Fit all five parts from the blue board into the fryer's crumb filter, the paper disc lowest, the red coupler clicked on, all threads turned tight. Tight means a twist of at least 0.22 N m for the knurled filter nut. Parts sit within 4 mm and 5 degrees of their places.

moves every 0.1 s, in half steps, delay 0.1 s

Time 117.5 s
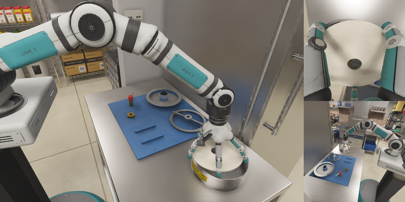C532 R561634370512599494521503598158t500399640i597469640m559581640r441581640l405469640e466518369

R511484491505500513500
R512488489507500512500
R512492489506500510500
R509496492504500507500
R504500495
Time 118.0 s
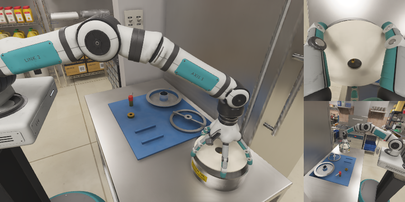C532 R564631369501600499521501598158t500399640i597469640m559581640r441581640l404469640e469527367

R501500497
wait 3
Ri493501503r503496502
R497496499
R495494498
hold
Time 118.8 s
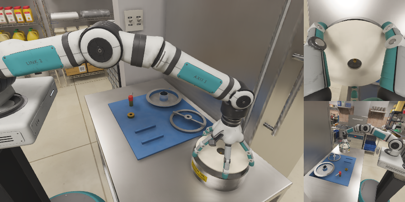C532 R565631368500600500521500598158t500399640i596468639m559581640r441581640l404469640e470530367

hold
hold
R497502499
R497506499
R497508499
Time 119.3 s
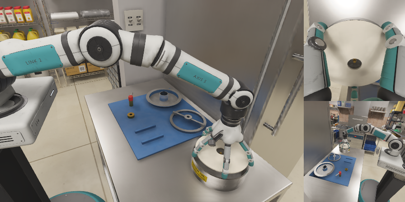C532 R565632368500600500521500598158t500399640i596468639m559581640r441581640l404469640e470529367

R498508501t500504502i495501502m497494503r502497502l506501503
Rt500501501i498500501m499498501r501499501l502500501
R497500499t500499500i501500500m500501500r500501500l499500500
Rt500499499r500501499l499500499
Ri501500499m500501499r499501499l499500499
Rt500499499m500500499r499501499
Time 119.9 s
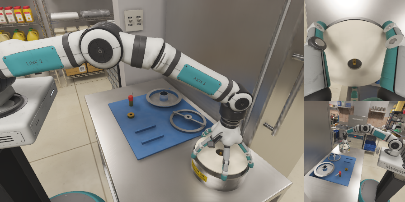C532 R565633368500600500521500598158t500397639i598468639m560583639r440582639l403469639e470531367

Rt500497497i503499497m502502497r498502497l497499497
Rt500496497m503503497r498503497l496499497
hold
hold
Rm501501499r499502499
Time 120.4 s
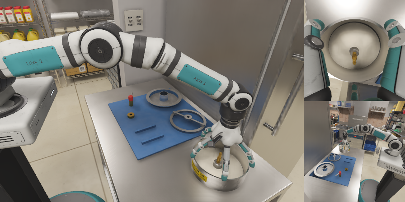C532 R565633368500600500521500598158t500393636i601467636m563586636r438586636l399467636e470530367

Ri501500500
hold
Rm500501500
hold
R497496499t500501501i497501502m499499501r501499501l501500501
R497480499t500505504i494502505m497496504r503496504l505501504
R497462504t500508506i491503507m495493506r505493506l508502506
R492452523500506500500t500511507i489504507m494491507r506491507l510503507
R484454546501512502500t500511507i488504507m493490507r507490507l511504507
R478468572500516500500t500510506i488504505m493490506r506491506l512504506
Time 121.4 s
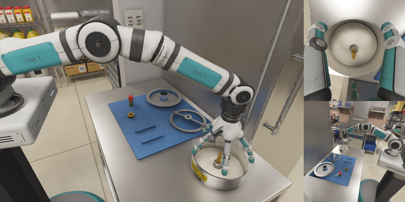C532 R564627370500600500522500597158t500401641i594469642m559581641r441581640l405469641e469526368

R474486588500516500500t500508504i489504503m493491504r506492504l511504504
R471496596500516500500t500507501i490503501m494492502r505493502l510503501
R471498596500516500500t500506500i491503500m494493501r506492501l509503500
R473502595500516500500t500505500i491503500m494492500r506492500l509503500
R473506595501516502500t500505500i490503500m494492500r506491500l510503500
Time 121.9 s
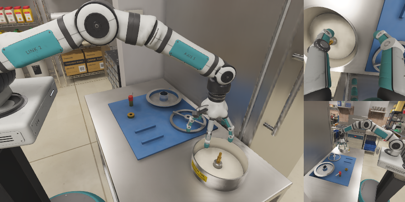C532 R558623394500600499537501593153t500414647i578475647m549568647r450568647l422475646e465518379

R472512594503516501500t500507500i490503500m494491500r506491500l510503500
R472514594502516499500t500509500i489503500m494491500r506491500l511504500
R474518593500516500500t500510500i489504500m494491500r507491500l511504500
R473522591500516500500t500509500i489504500m493491500r507491500l511504500
R475528583502516499500t500508500i489504500m493490500r507491500l511504500
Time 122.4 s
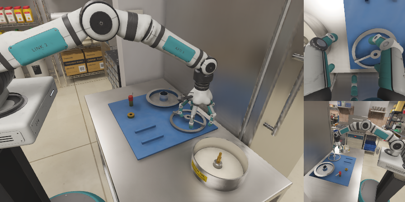C532 R551627420500600499551501586124t500426647i563480646m540555647r460555647l436480646e463520391

R478530572502516499500t500509500i489504500m493490500r507490500l512504500
R484530550500512500500t500509500i488504500m493490500r507490500l512504500
R491524528500508500500t500510500i489503500m493491500r507490500l512503500
R494514510t500509500i489503500m493490500r507490500l511503500
Rt500509500i495501500m494491500r507491500l505501500
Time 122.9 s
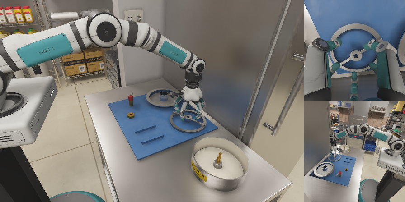C532 R546635437500600499561501579092t500439647i547485647m530541647r470541647l453485646e462528400

Rt500510500i495502500m497496500r503496500l505502500
Rt500511500i497501500m497497500r503496500l504501500
Rt500511500i497501500r501498500l503501500
Rt500503499i495502499m496495499r504495499l505502499
Rt500510497i484505495m490486495r510487495l515505495
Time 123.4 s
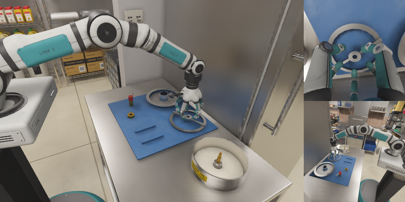C532 R546636437500600499561500579069t500455647i539487647m524533647r476533647l461487646e462528400

Rt500503500i500500501m501500500r500501500l500500501
Rt500507499i495502499m497496499r503496499l505502499
R500498496t500499501i508497502m505507502r495507502l492498502
hold
Rt500498501
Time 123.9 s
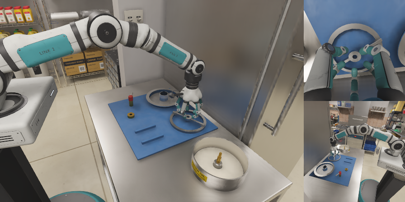C532 R546636437500600499561500579055t500462646i533490645m520528645r480528645l467490645e462528400

Rr498502501
hold
R497502499
R497512499
R498524497t500504500i498501500m499498500r502497500l502500500
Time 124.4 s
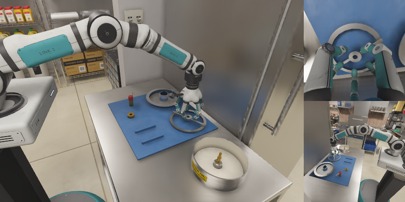C532 R546636437500600499561500579063t500460647i538488646m523532646r476532647l462488646e462528400

R498528497t500507500i494502501m497495501r504494500l506501501
R499524498t500510500i491503501m495492501r506492500l509502501
R499518498t500511500i489504500m493491500r507491500l511503500
R498510497t500511500i488504500m493490500r507490500l511504500
R498502497t500511500i488504500m492490500r507490500l512504500
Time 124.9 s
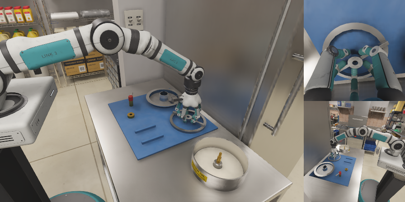C532 R546643437500600499561501579046t500470647i530490647m519526647r482525647l469490647e463533401

Rt500505500i494502500m500500499r501498500l510504500
Rt500500499i498502499r500501499l506503499
Rt500506497i491504495m493491495r507492495l507504496
Rt500515493i479507489m485479489r514480489l518507489
Rt500522488i468510480m479471481r520471481l529511480
